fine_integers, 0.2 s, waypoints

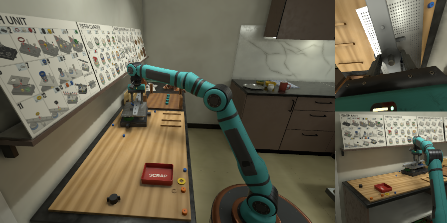R 798 -450 146, 0 -1 -100, 99 10 0, 51. Camera 574 646 579, 1 -91 -42, -100 -2 2
79768,-44993,14647,21008,23226,-160,5149

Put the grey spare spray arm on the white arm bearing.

79743,-44961,14658,20957,23170,-91,6249
